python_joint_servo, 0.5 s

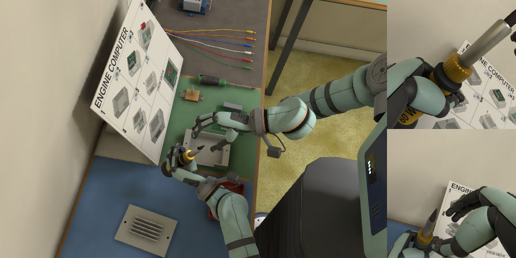R joints 34 15 -32 139 26 -120 103, 452 -63 1038, 52 34 -79, 85 -29 44, 40, tips 13 13 104, 18 65 106, 3 66 105. L joints 37 19 -56 95 106 41 -10, 519 -81 953, 39 -92 7, -91 -40 -13, 0, tips 11 -39 101, 17 -36 103, 3 -38 103. Torso joints 249. Base. Camera 458 321 1736, 3 -51 -86, -98 -17 6
right.servo_j([0.588, 0.257, -0.563, 2.432, 0.455, -2.087, 1.806])
right.gripper.move(0.040)
right.move_thumb(0.013, 0.013, 0.104)
right.move_index(0.018, 0.065, 0.106)
right.move_middle(0.003, 0.066, 0.105)
left.servo_j([0.646, 0.331, -0.973, 1.653, 1.858, 0.711, -0.172])
left.gripper.move(0.000)
left.move_thumb(0.011, -0.039, 0.101)
left.move_index(0.017, -0.036, 0.103)
left.move_middle(0.003, -0.038, 0.103)
torso.move(0.249)
base.move(0.000, 0.000, 0.000)

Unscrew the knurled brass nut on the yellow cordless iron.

right.servo_j([0.583, 0.284, -0.586, 2.384, 0.420, -2.011, 1.814])
right.gripper.move(0.038)
right.move_thumb(0.013, 0.015, 0.104)
right.move_index(0.018, 0.063, 0.106)
right.move_middle(0.003, 0.065, 0.105)
left.servo_j([0.646, 0.330, -0.974, 1.651, 1.860, 0.712, -0.175])
left.move_thumb(0.020, -0.068, 0.082)
left.move_index(0.014, -0.012, 0.086)
left.move_middle(0.005, -0.028, 0.096)
